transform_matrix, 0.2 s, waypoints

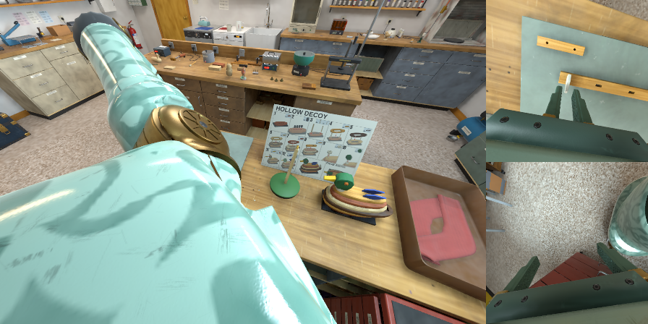R 16 -340 734, -37 -26 -89, 9 94 -31, 110. L 73 539 929, 0 -1 -100, -78 62 -1, 20. Base. Head 69 48. Camera 61 74 1482, 24 62 -75, 93 -36 0
right matrix: -0.924 0.093 -0.371 0.016 0.199 0.945 -0.260 -0.340 0.327 -0.314 -0.891 0.734; gripper: 0.110
left matrix: -0.620 -0.784 0.003 0.073 -0.784 0.620 -0.014 0.539 0.009 -0.011 -1.000 0.929; gripper: 0.020
base: 0.000 0.000 0.000
head: 1.207 0.845

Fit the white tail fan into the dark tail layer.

left matrix: -0.607 -0.795 0.009 0.072 -0.795 0.607 0.002 0.538 -0.008 -0.006 -1.000 0.916
